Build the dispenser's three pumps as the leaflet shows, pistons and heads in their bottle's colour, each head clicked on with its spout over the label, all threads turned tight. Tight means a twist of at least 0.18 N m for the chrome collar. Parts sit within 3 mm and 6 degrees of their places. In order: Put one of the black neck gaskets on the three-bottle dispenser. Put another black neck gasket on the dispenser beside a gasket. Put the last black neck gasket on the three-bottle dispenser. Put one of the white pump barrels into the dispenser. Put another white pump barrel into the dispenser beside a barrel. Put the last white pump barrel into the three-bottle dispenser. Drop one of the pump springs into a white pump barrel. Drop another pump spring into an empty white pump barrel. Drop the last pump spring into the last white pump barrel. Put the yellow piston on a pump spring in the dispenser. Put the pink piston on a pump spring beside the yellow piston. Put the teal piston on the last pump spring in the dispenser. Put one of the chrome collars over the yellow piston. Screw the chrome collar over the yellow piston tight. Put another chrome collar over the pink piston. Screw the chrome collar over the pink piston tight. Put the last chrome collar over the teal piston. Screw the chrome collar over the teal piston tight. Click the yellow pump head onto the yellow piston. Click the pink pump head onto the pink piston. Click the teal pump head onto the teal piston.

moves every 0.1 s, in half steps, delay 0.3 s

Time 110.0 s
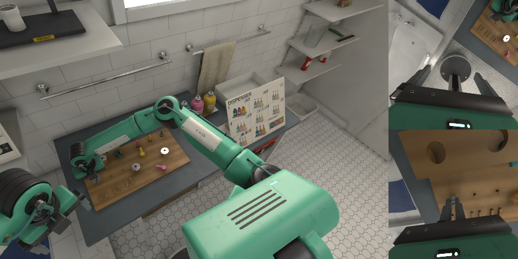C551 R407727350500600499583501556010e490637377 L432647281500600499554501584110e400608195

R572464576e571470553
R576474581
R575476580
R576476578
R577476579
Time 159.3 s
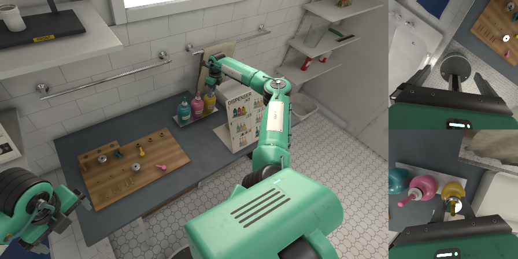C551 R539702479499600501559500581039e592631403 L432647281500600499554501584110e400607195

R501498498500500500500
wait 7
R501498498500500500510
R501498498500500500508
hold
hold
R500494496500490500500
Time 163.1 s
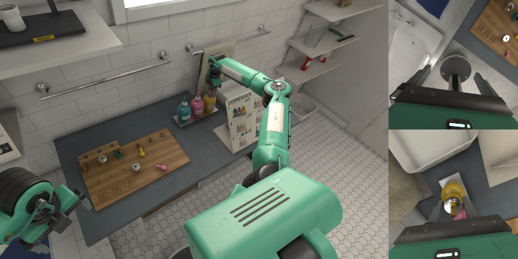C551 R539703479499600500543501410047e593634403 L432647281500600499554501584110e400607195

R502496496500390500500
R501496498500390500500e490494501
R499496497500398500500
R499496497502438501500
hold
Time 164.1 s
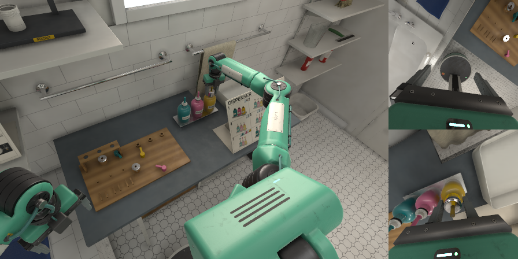C551 R539703479499600500593501537047e593634403 L432647281500600499554501584110e400607195

R501496498500510500500
R501496498500550500494
R501496498500590500500
R501496498500608500500
R501496498500612500500
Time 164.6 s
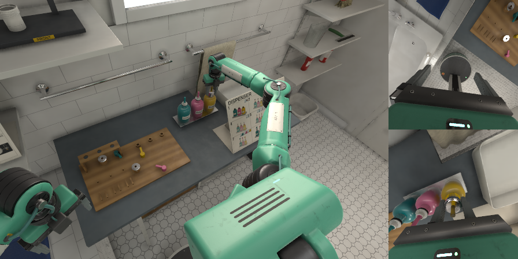C551 R539703479499600500594501534039e593634403 L432647281500600499554501584110e400607195

R501496498500612500500e489494503
R504496497500614500500
R504496497500614500500
R504496497500612500500
R504496497500612500500
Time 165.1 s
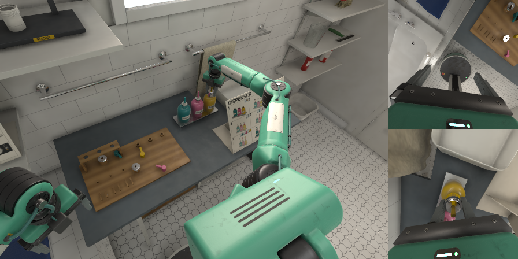C551 R539703479499600500584501445039e593633403 L432647281500600499554501584110e400607195

R504496497500612500500
R504496497500612500500e493494501
R503496495500612500500
R503496495500614500500
R503496495498612499500
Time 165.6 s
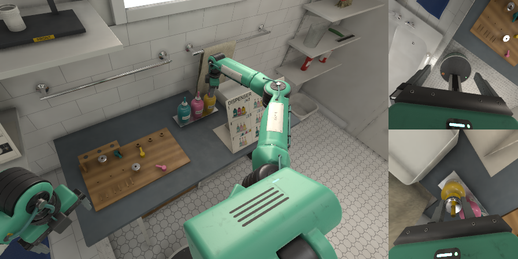C551 R538703480499600501496501400039e593634403 L432647281500600499554501584110e400607195

R503496495500612500500
R503496495500612500500e492498502
R503496495499612502500
R503496495499612502500
R503496495499612502500e492492502
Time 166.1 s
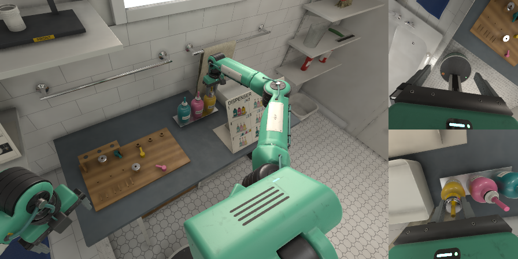C551 R539703480499600501412500452039e593633403 L432647281500600499554501584110e400607195

R501496494499614502500
R501496494500614500500
R501496494500612500500
R501496494499610502500
R500496496499612502500
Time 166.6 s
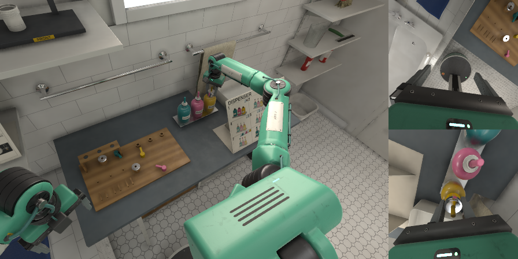C551 R539703480499600501414499550039e592632403 L432647281500600499554501584110e400607195

R500496496500612500500
R500496496500612500500e493496501
R500496496500612500500
R500496496500600500500
R500496496500560500500
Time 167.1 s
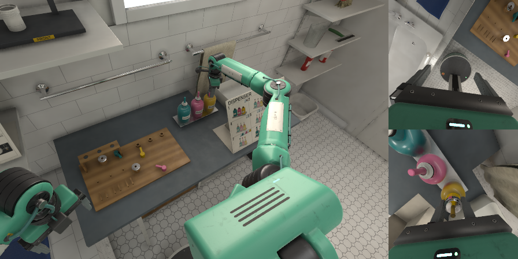C551 R539703480499600500499500600039e592633403 L432647281500600499554501584110e400607195

R500496496500522500500
hold
hold
R501496498500498500510
R501496498500498500508
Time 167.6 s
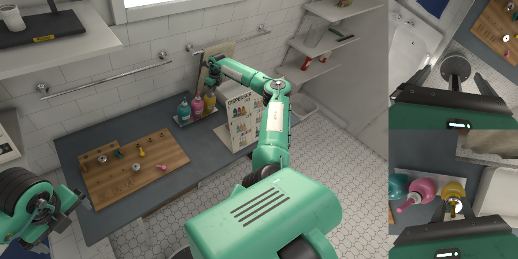C551 R539703479499600500562500578039e592632403 L432647281500600499554501584110e400607195

hold
hold
R502498496500490500500
R500496496500450500500
R500496496500412500500e492496502
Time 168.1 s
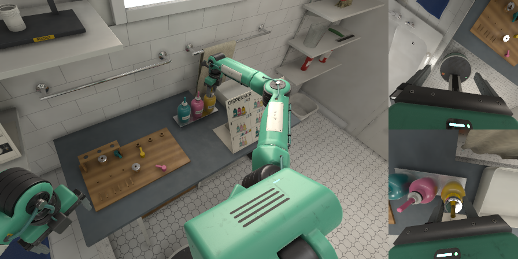C551 R539703479499600500562500579047e592632403 L432647281500600499554501584110e400607195

R501496498500394500500
R501496498502390501500
R502498496500388500500
R502498496500388500500
R499496497500388500500
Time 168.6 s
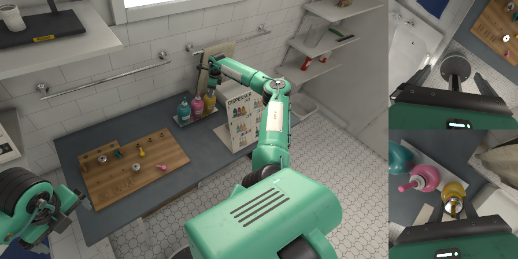C551 R539703479499600500512500599047e592632403 L432647281500600499554501584110e400607195

R501496498500388500500e493498501
R501496498502390501500
R499496497502390501500
R502498496500390500500
R502498496500388500500e492496502
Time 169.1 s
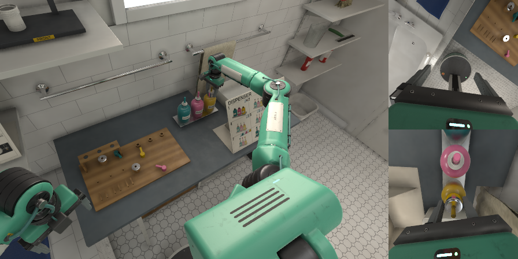C551 R539703479499600500421500561047e592633403 L432647281500600499554501584110e400607195

R499496497500388500500
R499494497502390501500
R502496496500390500500
R502496496500388500500
R499498497500388500500
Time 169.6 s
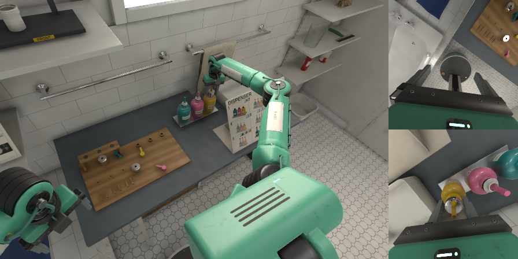C551 R539703479499600500404499474047e592632403 L432647281500600499554501584110e400607195

R501498498500390500500
R501496498500390500500e494496499
R502496496500388500500
R500496496500388500500
R500498496500390500500
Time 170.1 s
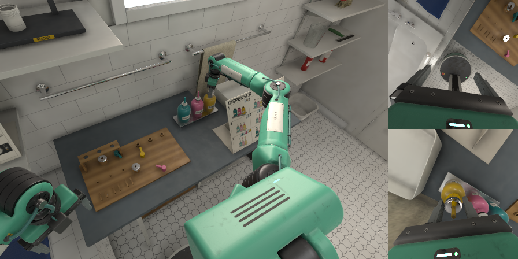C551 R539703480499600500483500402047e592634403 L432647281500600499554501584110e400607195

R499496497500390500500
R501496498500388500500e493498501
R501498498500388500500
R501496498500388500500
R502496496500390500500
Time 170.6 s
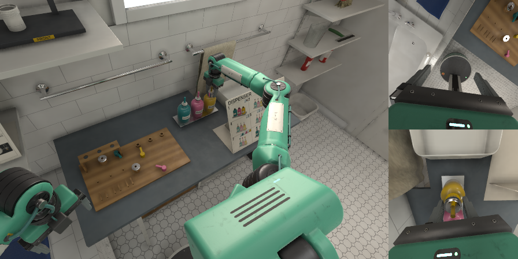C551 R539703479499600500575501434047e593634403 L432647281500600499554501584110e400607195

R502496496500400500500
R500498496500440500500
R499496497500478500500
hold
R501496498500500500487
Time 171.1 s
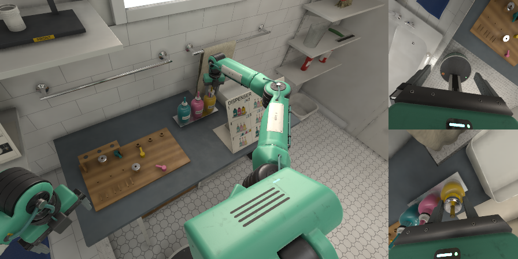C551 R539703479499600500598501520047e593634403 L432647281500600499554501584110e400607195

hold
hold
R502498496
R502498496500512500500
R502498496500550500494e494492499
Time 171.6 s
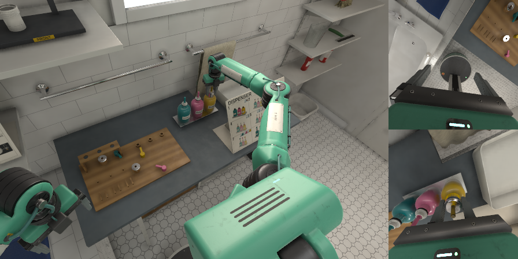C551 R539703479499600500593501537039e592634403 L432647281500600499554501584110e400607195

R502498496500590500500
R502498496500608500500
R502498496500612500500
R502498496500612500500
R502498496500610500500
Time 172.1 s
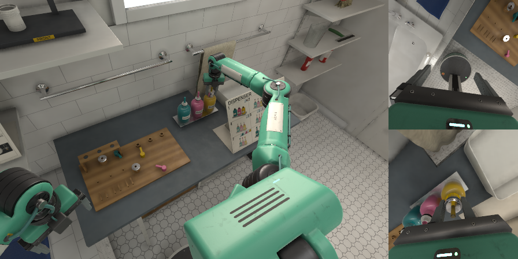C551 R539703479499600500600501503039e592633403 L432647281500600499554501584110e400607195

R502498496500610500500e492496502
R502498496500612500500
R502498496500612500500
R502498496500610500500
R502498496500610500500
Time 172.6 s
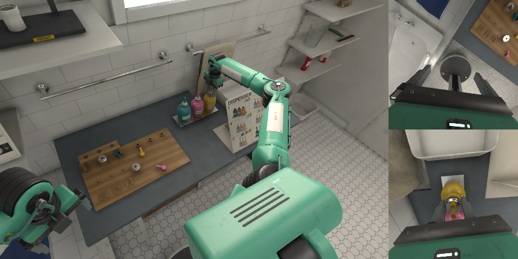C551 R539703479499600500555501416039e593634403 L432647281500600499554501584110e400607195

R502498496500612500500e492496502
R502498496500612500500
R502498496500610500500
R502498496500612500500
R502498496500612500500e493496501
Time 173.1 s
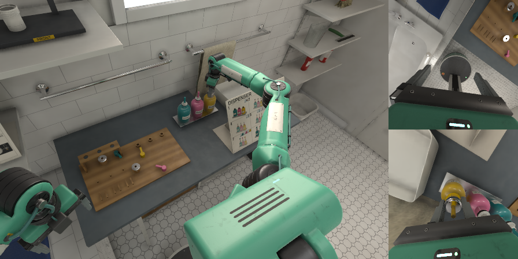C551 R539703480499600501456500410039e593633403 L432647281500600499554501584110e400607195

R502498496500612500500
R502498496499610502500
R502498496499610502500
R502498496500612500500e493494501
R502498496500612500500
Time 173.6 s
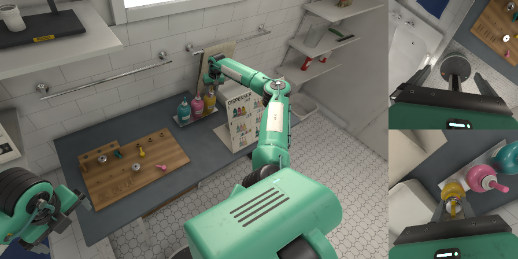C551 R539703480499600501400500491039e592633403 L432647281500600499554501584110e400607195

R502498496500610500500
R502498496500610500500
R502498496500612500500
R502498496500612500500e493496501
R502498496500610500500
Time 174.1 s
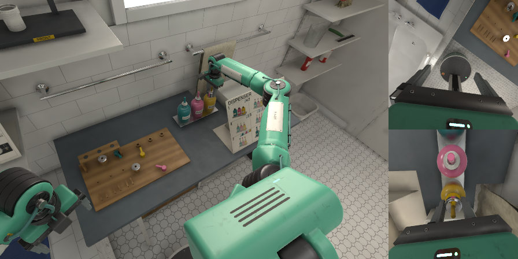C551 R539703480499600500441499580039e592632403 L432647281500600499554501584110e400607195

R502498496500612500500
R502498496500602500500
R502498496500560500500
R502498496500520500500
hold
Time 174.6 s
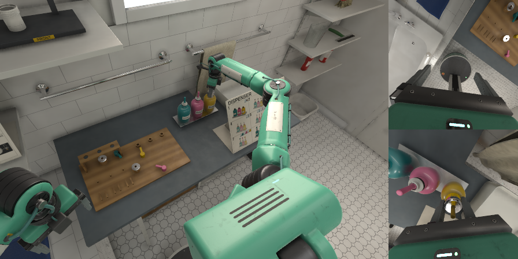C551 R539703480499600500539500592039e592632403 L432647281500600499554501584110e400607195

R502498496500500500500
hold
R502498496500500500510
R502498496500500500508
hold
hold
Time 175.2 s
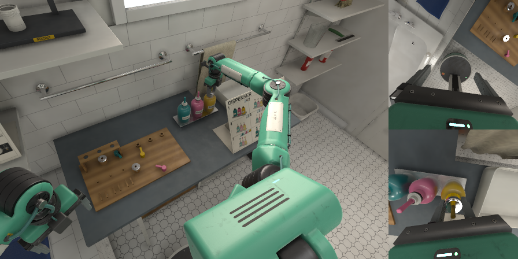C551 R539703480499600500562500578039e592632403 L432647281500600499554501584110e400607195

R499494497500488500500
R499494497500452500500e489492503
R499496497500418500500
R499496497500400500500
R501498498500398500500
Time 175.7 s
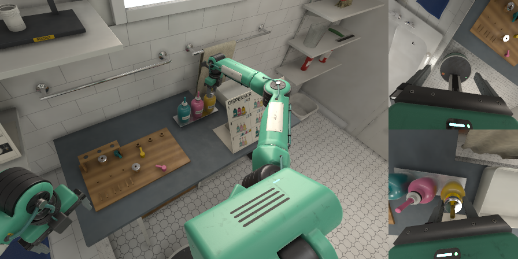C551 R539704479499600500560500580047e592632403 L432647281500600499554501584110e400607195

R501498498500396500500
R501496498502396501500
R502496496502398501500
R502496496500398500500e493494501
R499498497500396500500
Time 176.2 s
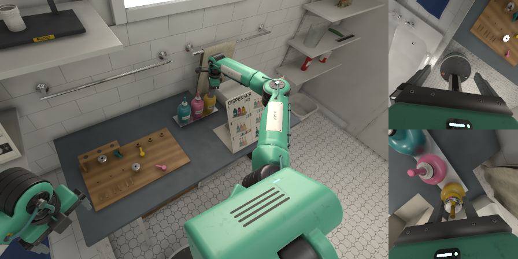C551 R539703480500600500478500598047e592632403 L432647281500600499554501584110e400607195

R499496497500398500500
R502496496500398500500
R502496496500398500500
R499498497502398501500
R499498497502398501500
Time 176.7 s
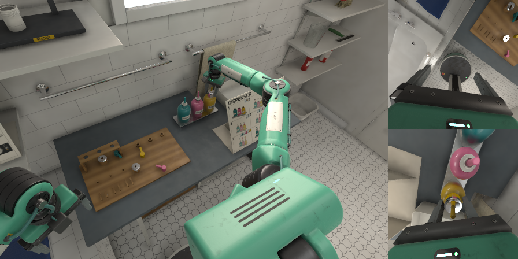C551 R539703480499600500408499538047e592632403 L432647281500600499554501584110e400607195

R501496498500398500500
R502496496500396500500e492496502
R500496496500396500500
R499496497500398500500
R501498498500398500500
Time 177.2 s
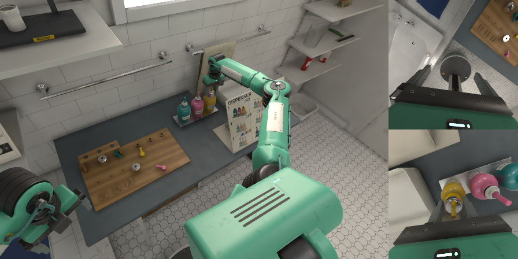C551 R539704480499600500415500447047e592634403 L432647281500600499554501584110e400607195

R501498498500398500500
R502496496500398500500
R500496496500406500500
R500496496500444500500
R501496498500480500500
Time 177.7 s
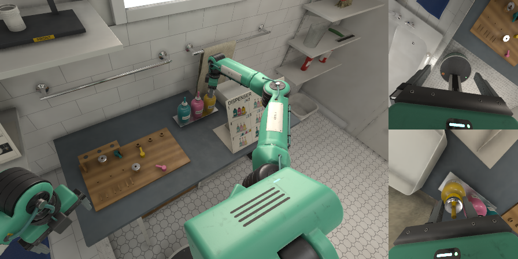C551 R539704480499600500494500400047e592634403 L432647281500600499554501584110e400607195

hold
R499498497500500500487
R500498496
hold
hold
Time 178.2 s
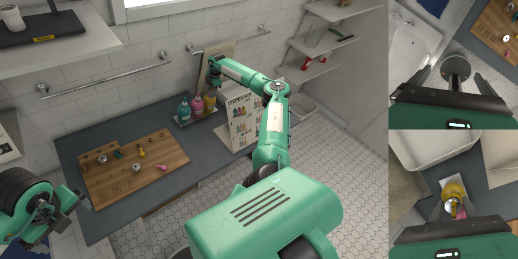C551 R539703480500600500538500407047e592634403 L432647281500600499554501584110e400607195

R501496498502512501493e496494500
R501496498502550501504
R501496498502588501500
R499496497502606501500
R499496497502608501500
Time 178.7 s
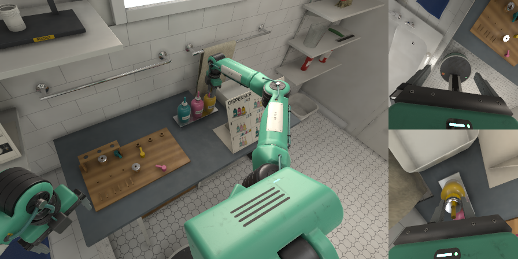C551 R539704480500600500530500405039e592634403 L432647281500600499554501584110e400607195

R501496498500610500500e494494499
R501496498500610500500
R501496498501608498500
R501496498501610498500
R501496498500610500500
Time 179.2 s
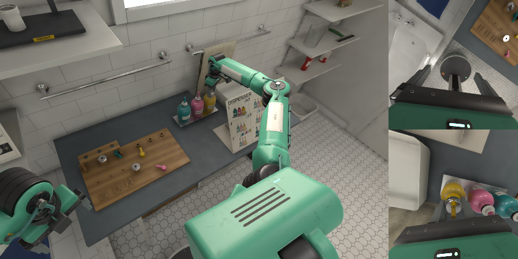C551 R539704479499600500438499422039e592633403 L432647281500600499554501584110e400607195

R501496498500608500500e493496501
R501496498501608498500
R501496498500610500500
R501496498500610500500
R502496496500602500500
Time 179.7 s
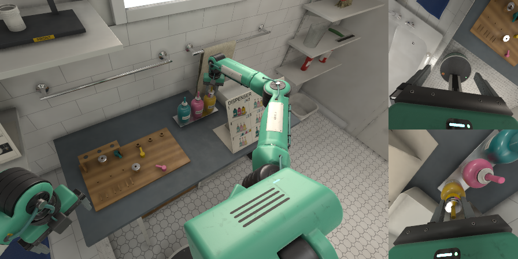C551 R539704479499600500401499511039e592633403 L432647281500600499554501584110e400607195

R500496496500562500500e492496502
hold
hold
R501498498500502500511
hold
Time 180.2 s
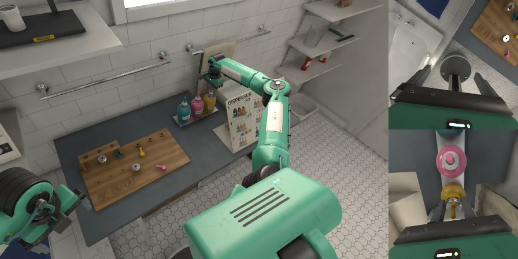C551 R539704479499600500435499576040e592633403 L432647281500600499554501584110e400607195

hold
R502496496500502500500
hold
R500478496
R499450497
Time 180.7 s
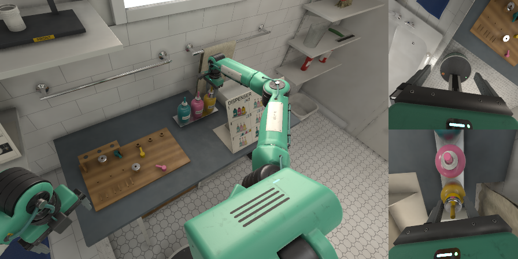C551 R539704480499600500436500577050e592633403 L432647281500600499554501584110e400607195

R497422494500496500500
R491402484500492500503
R473418462500480500500
R449458435500464500500
R435494419500452500500e509494496
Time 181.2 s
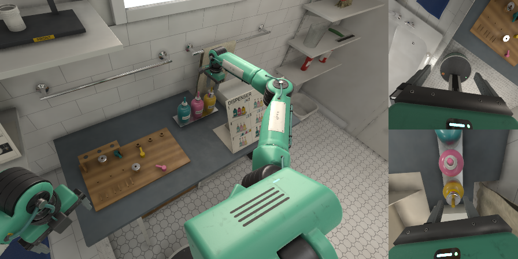C551 R539695479499600500436499577050e593631403 L432647281500600499554501584110e400607195

R431512414500448500500
R430518411500448500500
R429520408500448500500
R429520410500448500500
R429520410497448501500
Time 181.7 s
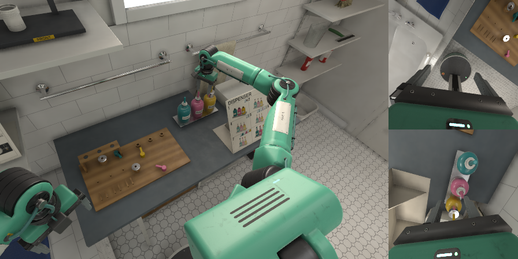C551 R523686461499600500412499547053e597629401 L432647281500600499554501584110e400607195

R430522411497448501500
R432520412499448502500e462488511
R430520411500448500500e455484512
R430518411500448500500e448486512
R430520411499448502500e443490512
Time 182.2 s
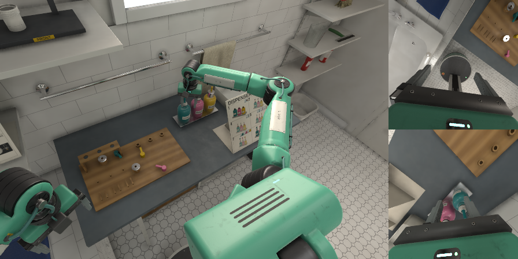C551 R505692437500600500400500500053e593629403 L432647281500600499554501584110e400607195

R429520413499448502500e434490512
R430520411500448500500e428490510
R430520411500448500500e424492509
R430518411499448502500e419494506
R431518414499450502500e418496503
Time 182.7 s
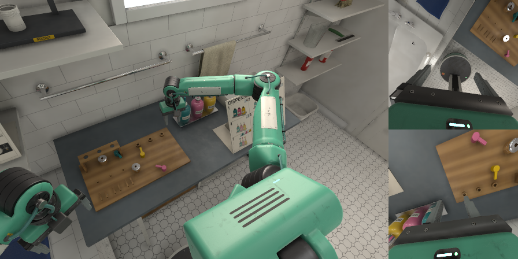C551 R486698414500600500412500453053e579626406 L432647281500600499554501584110e400607195

R430520411499450502500e411498499
R430520411500448500500e409498495
R429518413500448500500e405502491
R429520413499448502500e403502485
R434530418499452502500e405512482
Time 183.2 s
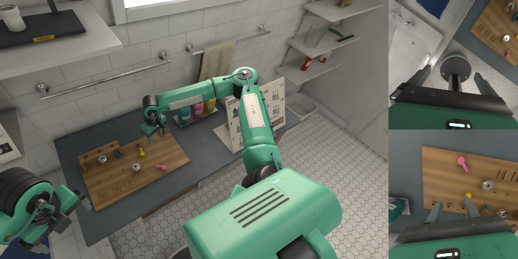C551 R467704391500600499443499418053e558624407 L432647281500600499554501584110e400607195

R441546424500456500500e409524479
R458556445500468500500e430528482
R478560470499484502500
R496544491499494502500
R503518499
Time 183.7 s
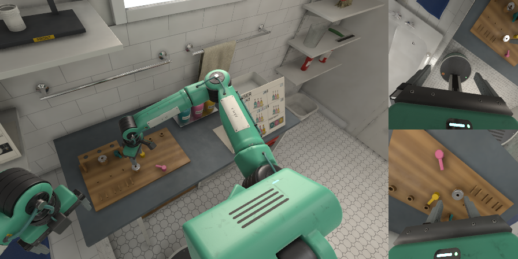C551 R449714369500600499485499401053e533626403 L432647281500600499554501584110e400607195

hold
R501498498
hold
R502512501
R502532505
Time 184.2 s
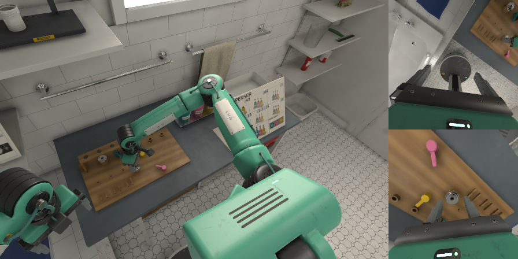C551 R448721367500600499489499401053e528631401 L432647281500600499554501584110e400607195

R502544505
R502544501
R501532498502500501500
R501514498
hold
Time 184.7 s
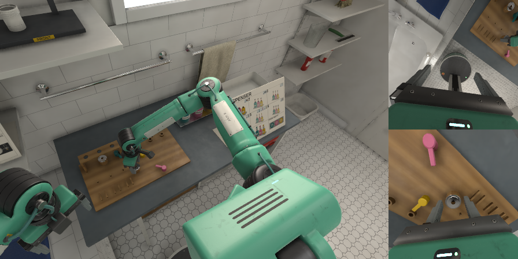C551 R448728368500600499489499401053e527634401 L432647281500600499554501584110e400607195

hold
R503498499500500500460
R503498499500500500460
R501498498500500500461
hold
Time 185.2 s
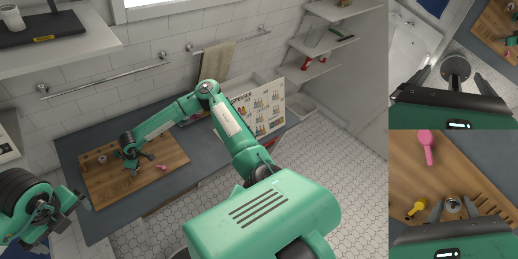C551 R448732368499600500489499401050e526636401 L432647281500600499554501584110e400607195

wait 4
R505468503500498500500
R510436510500492500500
R526422532500478500500
R542428553500464500500e559466517
R554440571500454500500e574472518
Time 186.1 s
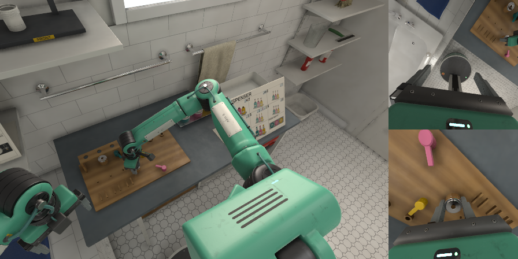C551 R448730368500600499490499401039e527635401 L432647281500600499554501584110e400607195

R561452580500446500500e584480517
R565460581501444498500
R564458583501444498500
R562458582500444500500
R563460580500444500500
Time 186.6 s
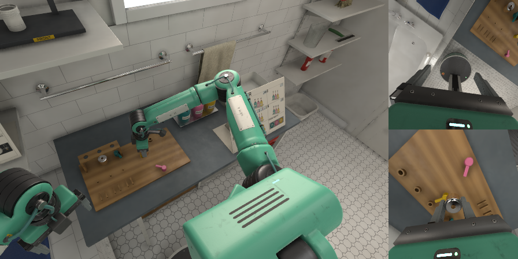C551 R459712383499600499524500403039e545627406 L432647281500600499554501584110e400607195

R563460580500444500500
R562458582501444498500e564496496
R562458582501444498500e556492494
R563460580501444498500
R563460580500444500500
